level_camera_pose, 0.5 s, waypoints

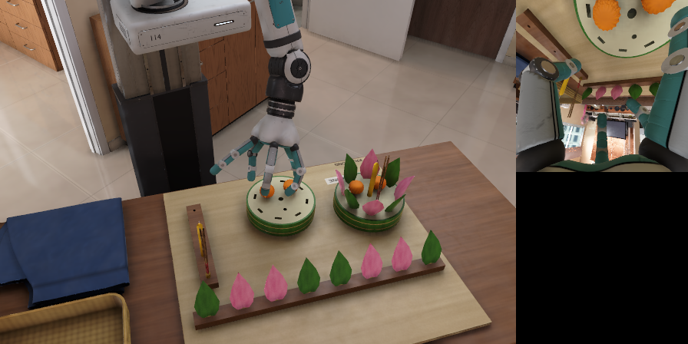R 14 654 696, -19 85 -50, 54 -33 -78, 93, tips 0 -60 147, 112 -36 129, 30 42 147, -30 42 147, -112 -36 130. Base. Camera 818, 0 67 75, 100 1 0
R504663424481585450554467422093t500500500i500500500m500500500r500500500l500500500 B500500500

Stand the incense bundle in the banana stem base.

R496661413486582444573471438054t500518500i499500501m487482500r513482500
